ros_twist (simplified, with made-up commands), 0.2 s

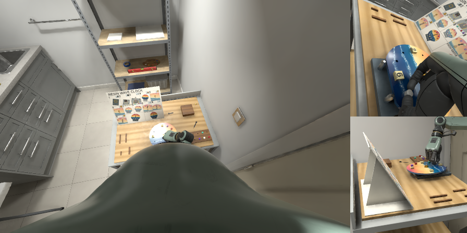R 428 27 53, 0 0 -100, 57 82 0, 5, tips 23 38 128, 25 70 130, 8 54 76, -13 52 67. Base. Camera 99 -3 968, 53 -2 -85, -4 -100 0

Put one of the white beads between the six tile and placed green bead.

twist: {linear: {x: 0.002, y: -0.006, z: 0.057}, angular: {x: 0.00, y: 0.00, z: -0.02}}
gripper: {position: 0.010}
thumb: {thumb_x: 0.000, thumb_y: -0.021, thumb_z: 0.001}
index: {index_x: -0.005, index_y: 0.022, index_z: -0.004}
middle: {middle_x: 0.000, middle_y: 0.000, middle_z: 0.000}
ring: {ring_x: 0.000, ring_y: 0.000, ring_z: 0.000}
cmd_vel: {linear: {x: 0.000, y: 0.000}, angular: {z: 0.00}}
